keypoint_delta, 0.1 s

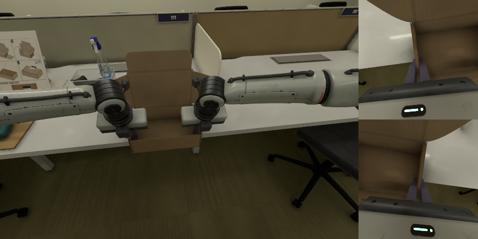R 64 461 401, -5 94 34, 99 1 13, 9. L -164 454 369, -5 94 33, 99 0 14, 9. Base. Camera 1230, 0 70 71, 100 0 0

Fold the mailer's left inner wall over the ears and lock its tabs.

R500503500511500500493500497 L500500500517500502487500498 B500500500
